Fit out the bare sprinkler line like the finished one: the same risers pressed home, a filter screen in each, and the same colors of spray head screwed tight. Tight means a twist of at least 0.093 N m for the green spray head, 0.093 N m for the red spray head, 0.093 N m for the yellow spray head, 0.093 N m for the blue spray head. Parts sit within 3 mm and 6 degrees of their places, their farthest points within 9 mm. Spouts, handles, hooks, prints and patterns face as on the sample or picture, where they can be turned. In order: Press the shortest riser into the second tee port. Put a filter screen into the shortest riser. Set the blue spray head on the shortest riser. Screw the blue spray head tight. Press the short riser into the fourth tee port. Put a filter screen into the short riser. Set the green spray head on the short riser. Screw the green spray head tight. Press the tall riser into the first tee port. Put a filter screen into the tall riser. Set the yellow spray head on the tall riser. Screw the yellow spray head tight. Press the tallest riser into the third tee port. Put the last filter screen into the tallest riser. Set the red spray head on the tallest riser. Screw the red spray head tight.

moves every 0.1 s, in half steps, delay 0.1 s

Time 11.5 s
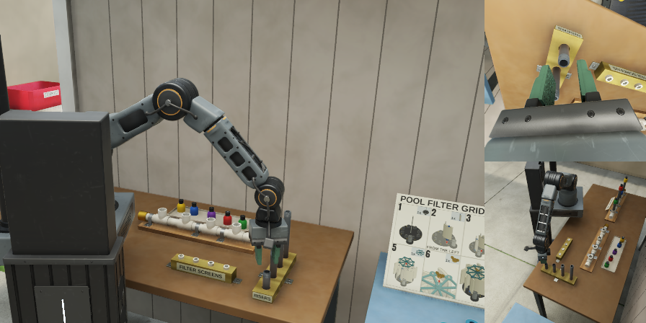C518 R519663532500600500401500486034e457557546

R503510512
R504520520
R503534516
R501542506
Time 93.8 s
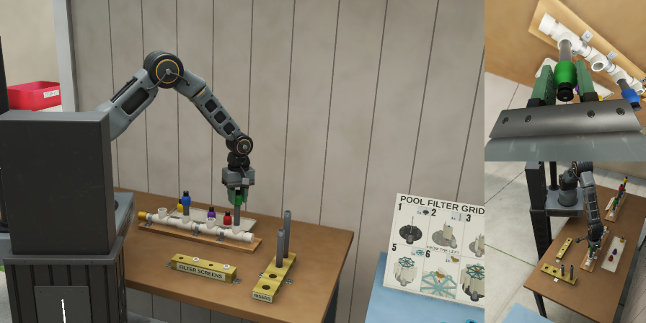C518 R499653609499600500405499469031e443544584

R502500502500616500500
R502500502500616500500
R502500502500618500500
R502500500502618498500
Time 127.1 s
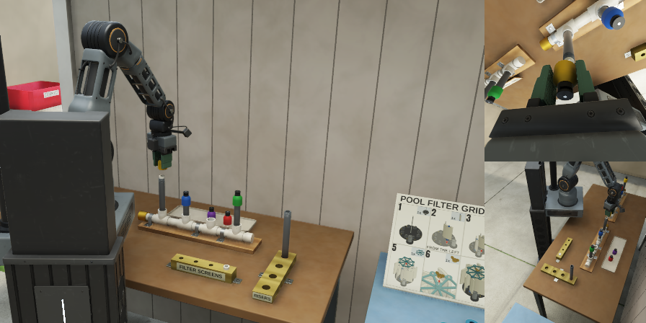C518 R433634637500600500575500434031e404525584

R498516498500500500500
R500506500
hold
hold
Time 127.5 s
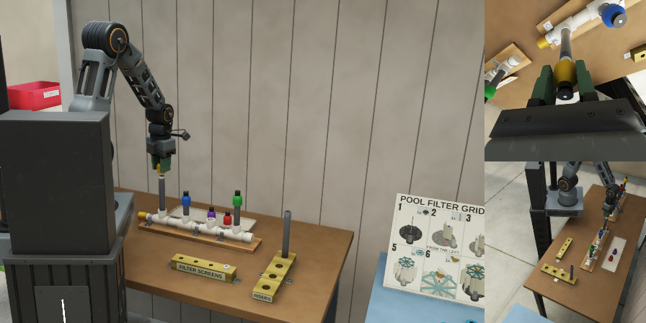C518 R432636636500600500575500434031e404525584

R500500502
hold
hold
R500500502
hold
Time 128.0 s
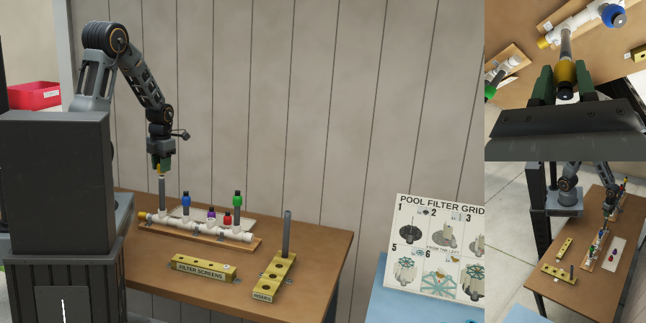C518 R432636636500600500575500434031e404525584

hold
hold
R500512500
R500526500
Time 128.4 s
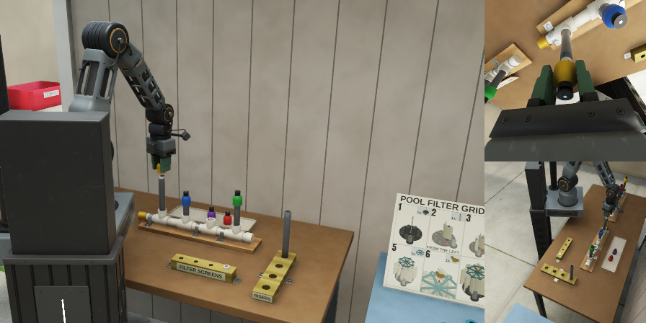C518 R432636636500600500575500434031e404525584

R500530500
R500526500
R500522498
R500518498
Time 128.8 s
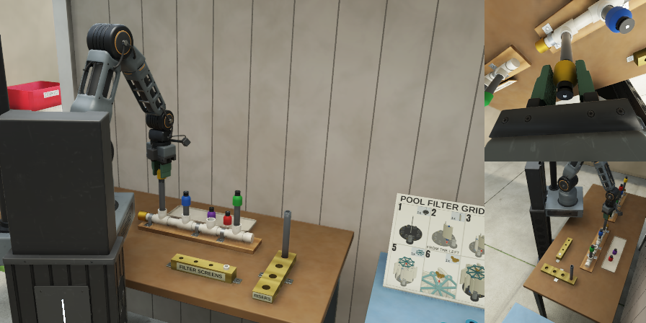C518 R432642636500600500575500434031e407527588

R500512500
hold
hold
R500506502500546502500
R500506502500592502500
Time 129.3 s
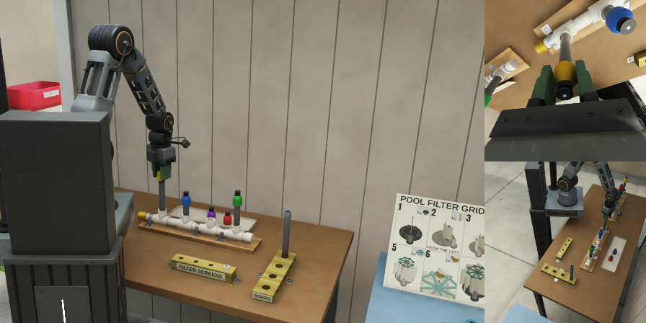C518 R432643636501600500575500434031e407527589

R500506502500614502500
R500506502500616500500
R500506502500616500500
R500506502502616502500
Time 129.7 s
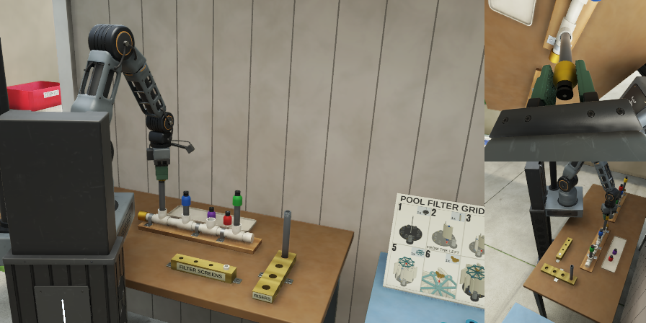C518 R432643636500600500513500401031e407527589

R500504504502616502500
R500504504502618500500
R502504504502618500500
R502504504502616500500
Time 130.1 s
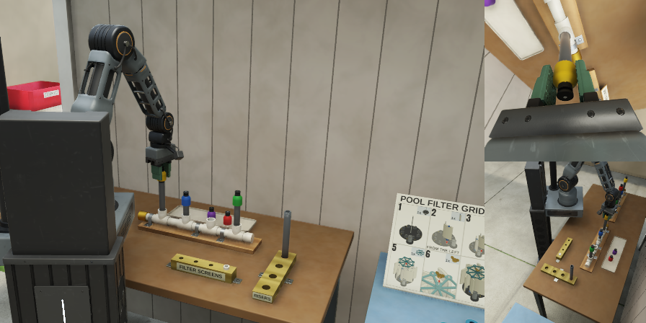C518 R432644636500600500435500424031e407527589

R500504504502616500500
R500504504502616500500
R500504502502616500500
R500502502500618500500
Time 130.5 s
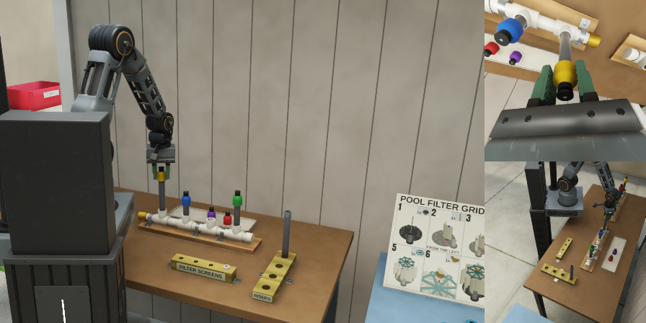C518 R432644636500600500400500497031e407527589

R500502502500618500500
R500502502502616500500
R500502504502616500500
R500502504502616502500
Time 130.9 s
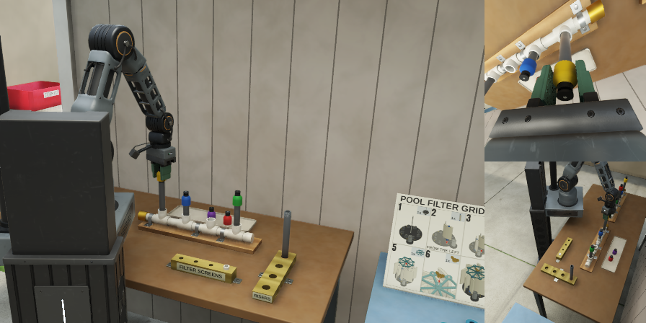C518 R432644636500600500431500572031e407527589

R500502504502616502500
R500502504502616500500
R500502504502616500500
R500500504502616500500
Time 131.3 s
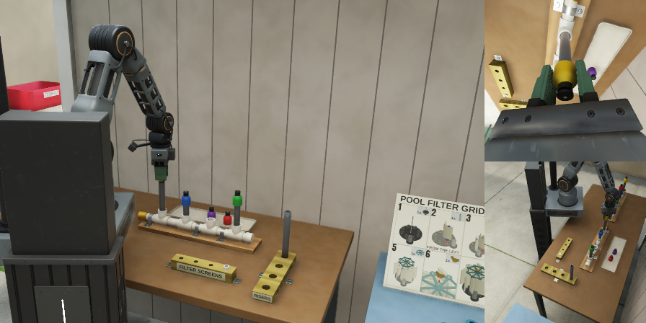C518 R432644636500600499507501600031e407527589

R500500504502616500500
R500500504502616500500
R500500504502616500500
R500500504502616500500
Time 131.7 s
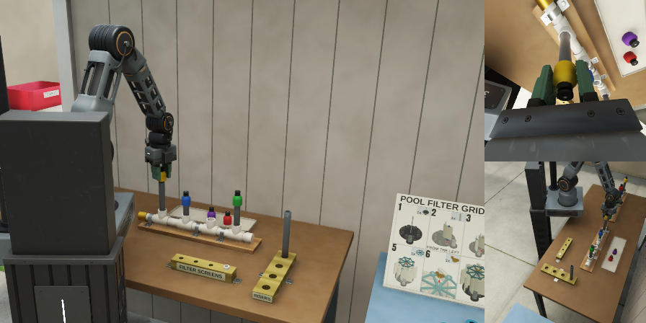C518 R432644636500600499579500562031e407527589

R500500504502616500500
R500500504502610500510
R500500504502570500507
R500498504502528500500
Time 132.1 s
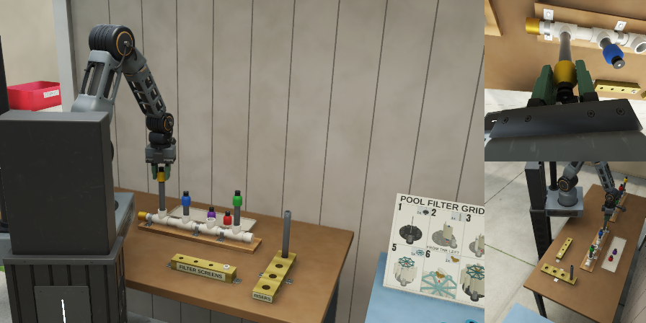C518 R432644636500600499599500485031e407527589

hold
R500500502
hold
hold
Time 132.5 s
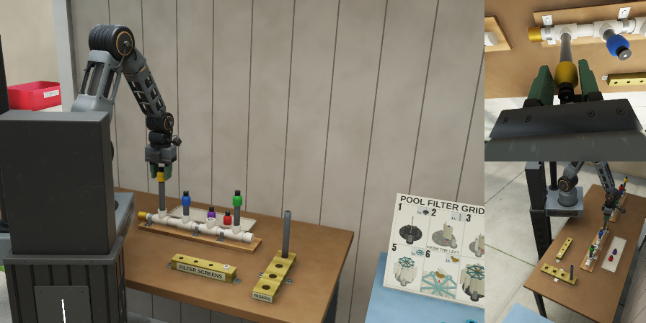C518 R432644636500600500596500473038e407527589

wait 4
R502500498
hold
hold
hold
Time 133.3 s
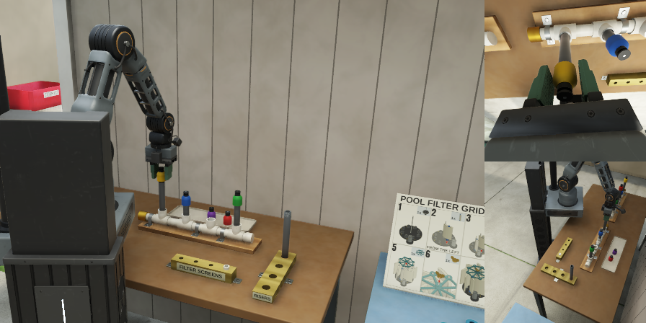C518 R433644636500600500596500473038e407527589

R500500500500454500500
R500500500500408498500
R500500500500386498500
R498500500498384500500
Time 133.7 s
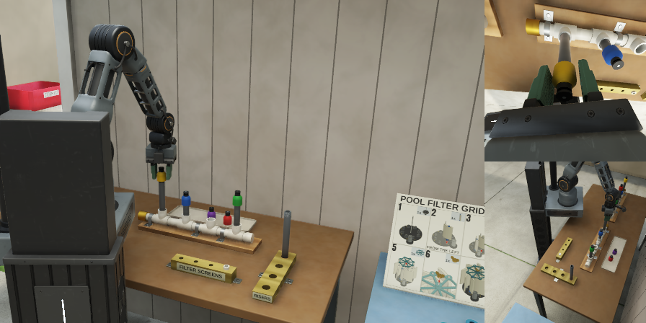C518 R433644636500600500600500505038e407527589

R500500500498384500500
R500500502500384500500
R500500500500384500500
R500500500500386500500
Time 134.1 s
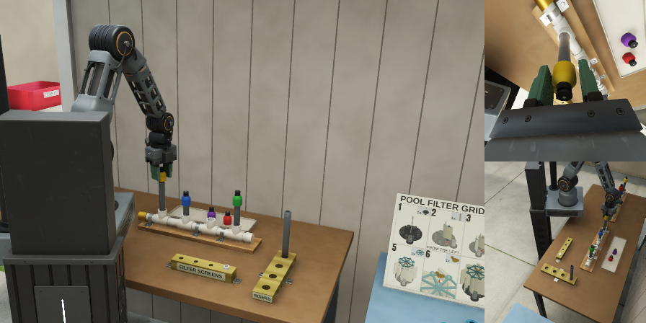C518 R432644636500600500563500577038e407527589

R500500500500386500500
R500500500500384500500
R500500500500384500500
R500500500500384498500
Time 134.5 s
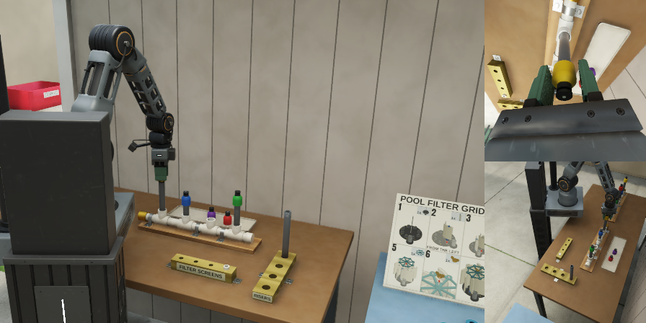C518 R432644636500600500485500599038e407527589

R500500500500384498500
R500500500500384500500
R500500500498386500500
R500500500498386500500
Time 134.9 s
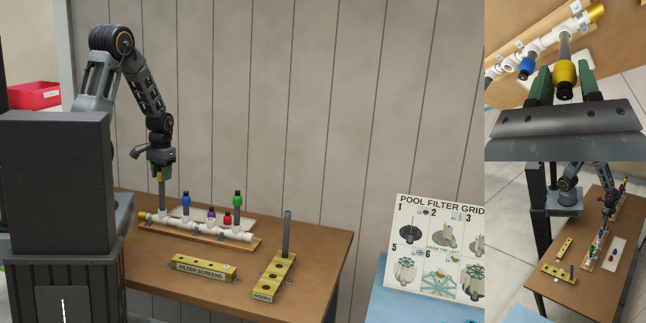C518 R432644636500600500416500555038e407527589

R500500500500384500500
R500500500500384500500
R500500500500384498500
R500500500500384498500
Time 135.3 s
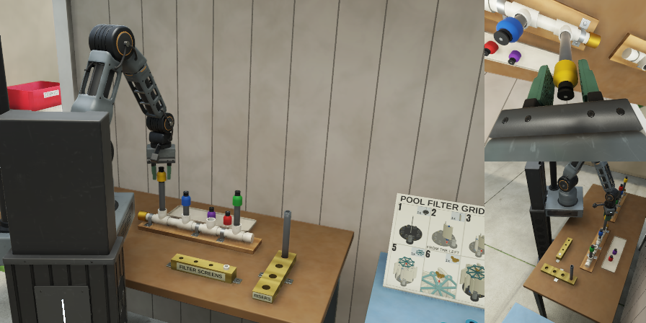C518 R432644636500600500403500475038e407527589

R500500500500386500500
R500500500500394500500
R500500500500430500500
hold
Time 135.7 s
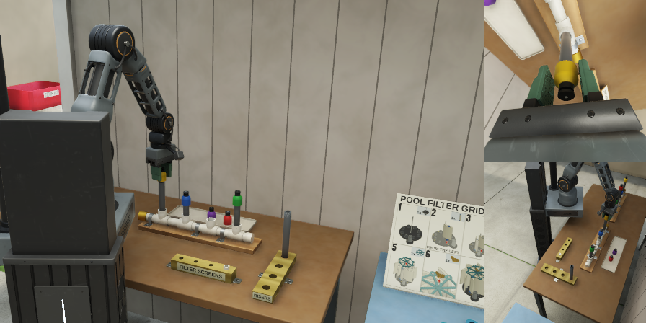C518 R432644636500600500451500413038e407527589

hold
R500500500500500500489
hold
hold
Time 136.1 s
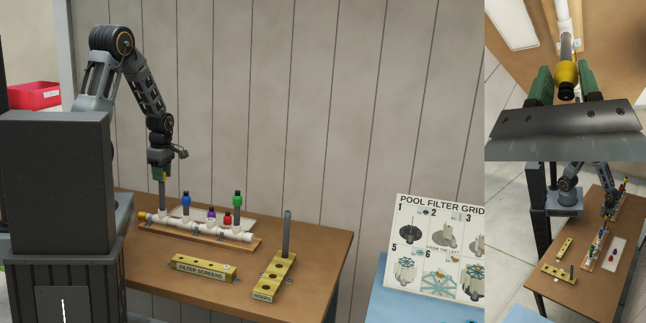C518 R432644636500600500463500407038e407527589

hold
R502498502500508500500
R502498502500548500500
R502500502500590500500
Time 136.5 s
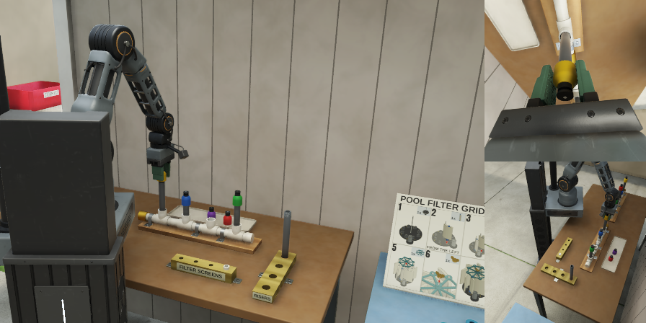C518 R432644636500600500461500408031e407527589

R502500502500612500500
R502500502500616500500
R502500502500616500500
R502500502500616500500
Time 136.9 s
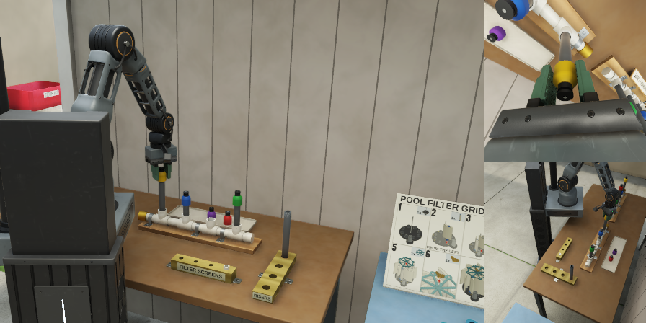C518 R432644636500600500410500456031e407527589

R502500502502616500500
R502500502502616500500
R502500502502618500500
R500500502502618500500
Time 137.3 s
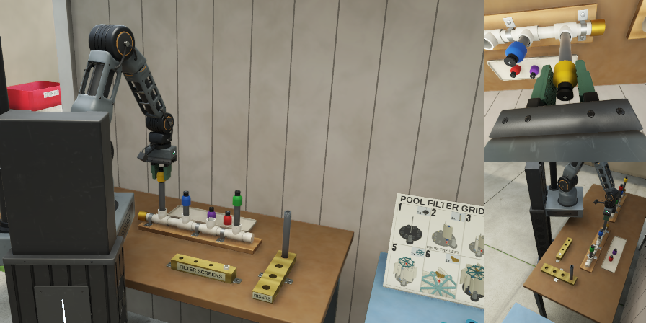C518 R432644636500600500407500537031e407527589

R500500502502616500500
R500500502502616500500
R502500502502616500500
R502500502502616500500
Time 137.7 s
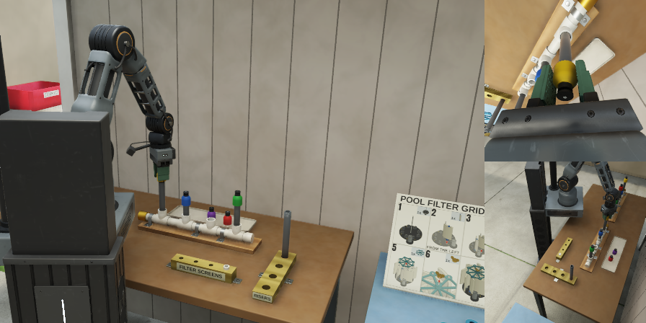C518 R432644636500600499466501594031e407527590

R502500502502616500500
R500500502502616500500
R500500502502616500500
R502500502502614500500
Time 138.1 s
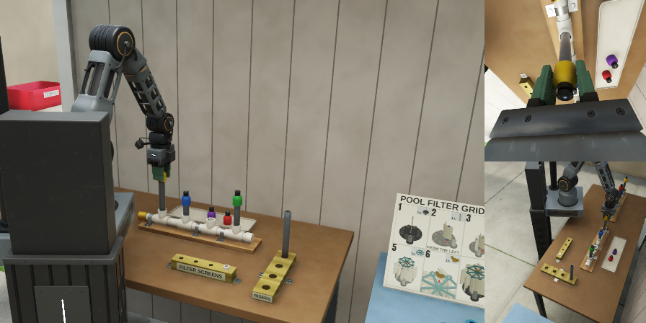C518 R432644636500600499547501588031e408527590

R502500502502614498500
R502500502502616498500
R502500502502616498500
R502500502502608498510
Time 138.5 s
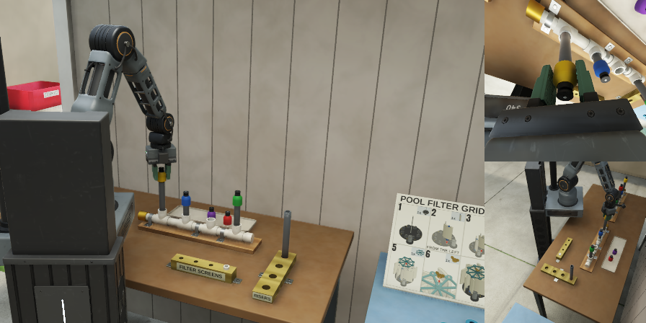C518 R432644636499600499597501525031e408527590

R502500502502570498507
hold
hold
hold
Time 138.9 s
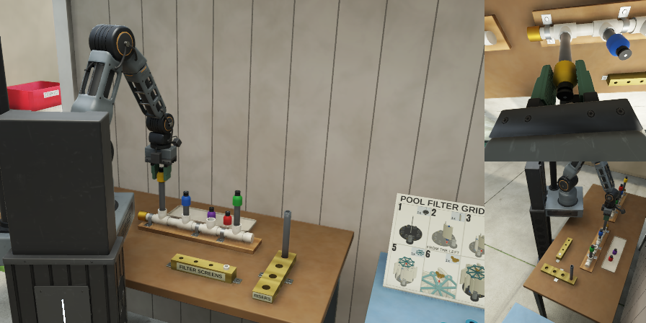C518 R432644636500600500596500473033e408527590

hold
hold
hold
R500500500498454500500
R500498500498408500500
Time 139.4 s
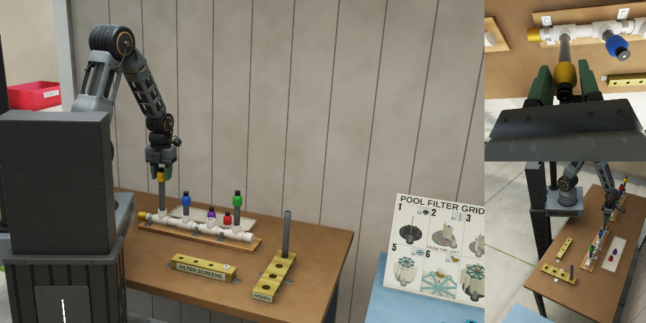C518 R433644636500600500596500473038e407527590

R500500500500386500500
R500500500500384500500
R500500500500384500500
R500500500500384500500
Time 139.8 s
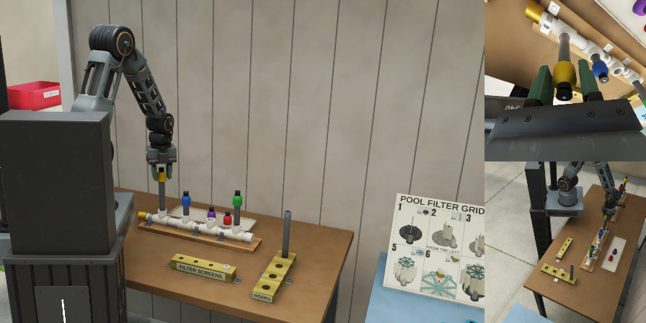C518 R432644636500600500589500545038e407527590

R500500500500386500500
R500500500500386500500
R500500500500384500500
R500500500500384500500
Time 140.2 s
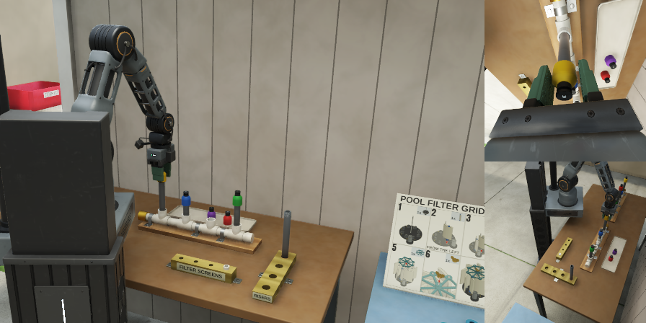C518 R432644636500600500527500596038e407527590

R500500500500384498500
R500500500500384498500
R500500500498384500500
R500500500498386500500
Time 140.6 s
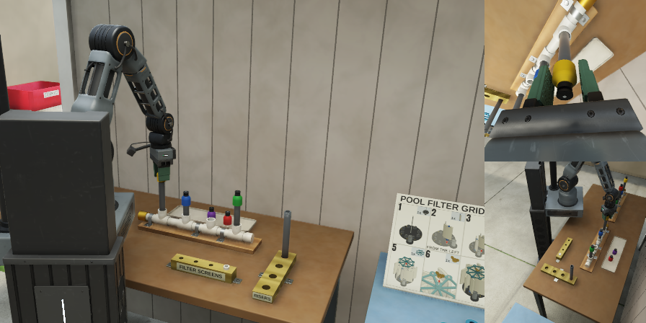C518 R432644636500600501446500584038e407527589

R500500500500386500500
R500500500500384500500
R500500500500384500500
R500500500500384498500
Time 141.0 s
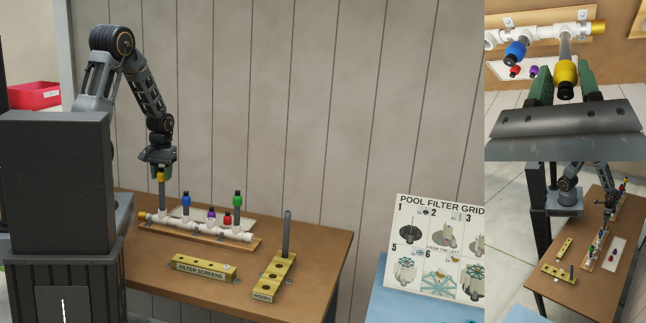C518 R432644636500600500401500517038e408527590

R500500500500386498500
R500498500500386500500
R500500500500384500500
R500500500500392500500
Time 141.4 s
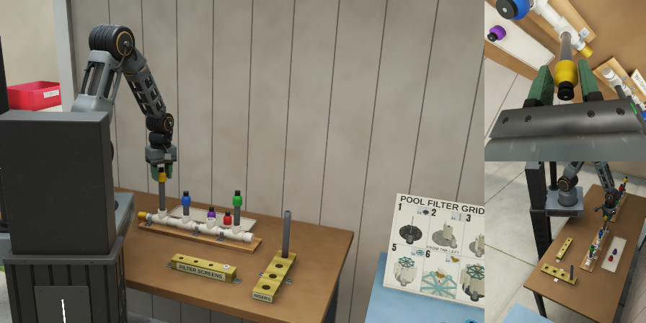C518 R432644636500600500421500438038e407527590

R500500500500430500500
hold
hold
R500500500500500498489
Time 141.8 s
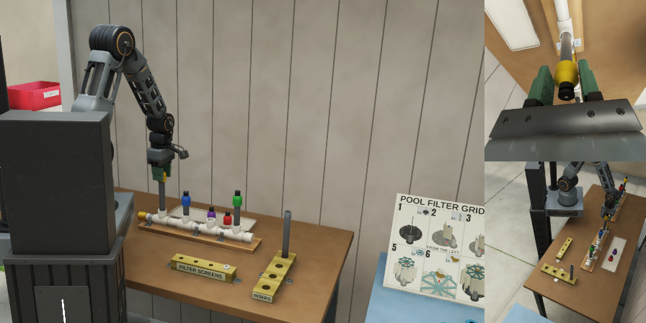C518 R432644636499600500463500407038e408527589

hold
hold
hold
hold
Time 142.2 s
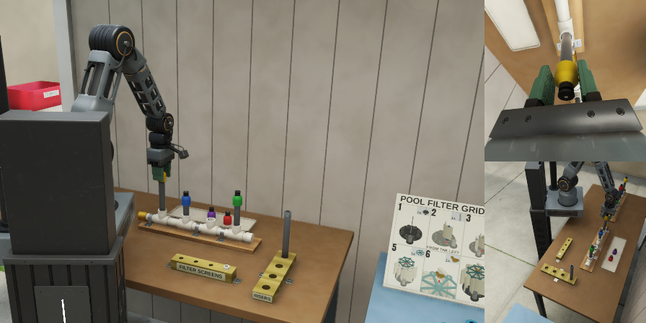C518 R432644636500600500463500407032e407527589

hold
R500500502500508500500
R500500502500546500500
R502500502500588500500
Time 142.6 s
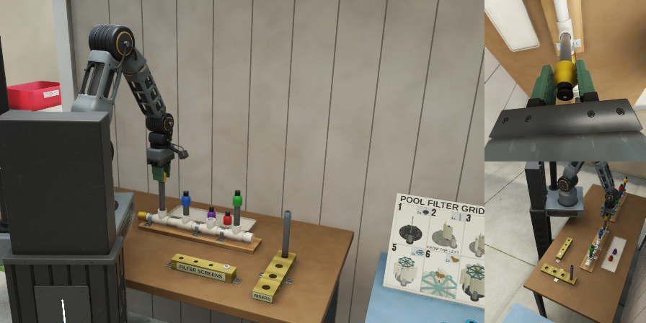C518 R432644636500600500461500408031e407527589

R502500502500612502500
R502500502502618502500
R500500502502618500500
R502500502500616500500
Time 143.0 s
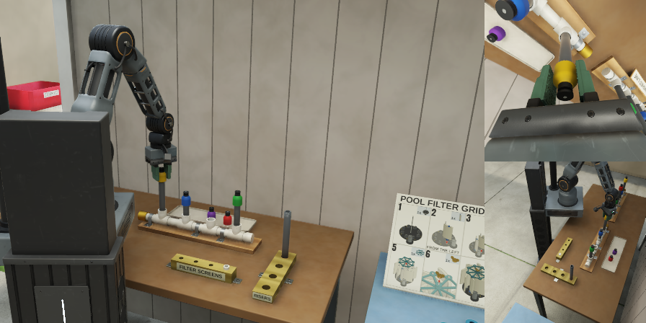C518 R432644636500600500410500456031e407527590

R502500502500616500500
R502500502502616500500
R502500502502616500500
R502500502502616500500
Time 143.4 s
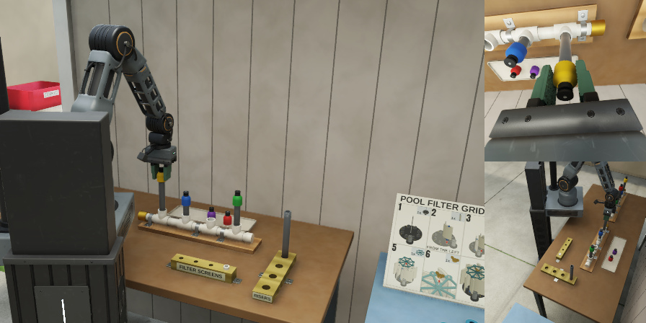C518 R432644636500600500407500537031e407527590

R502500502502616500500
R502500502502616500500
R502500502502618500500
R502500502502618500500
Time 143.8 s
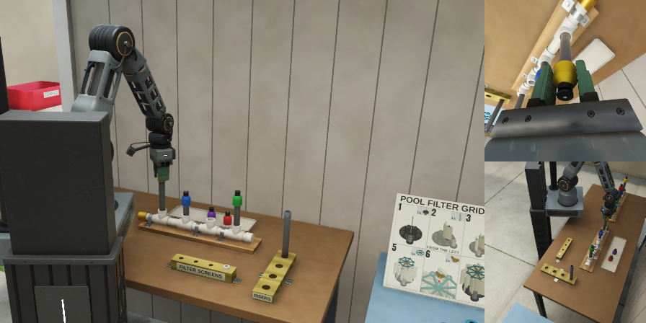C518 R432644636500600500465501594031e407527590

R502500502502616500500
R502500502502616500500
R502500502502616500500
R502500502502616500500
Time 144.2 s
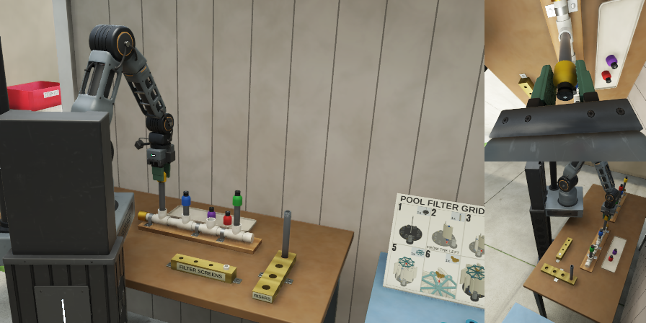C518 R432644636500600499547501588031e408527590

R502500502502616500500
R502500502502616498500
R502500502502616498500
R502500502500608500510
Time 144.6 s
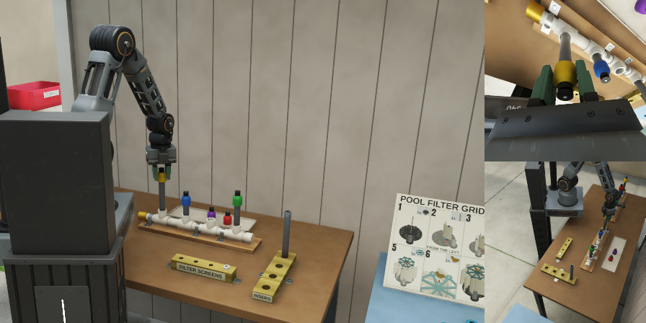C518 R432644636500600500597500524031e408527590

R502500502500568500507
R502500502500526498500
hold
hold
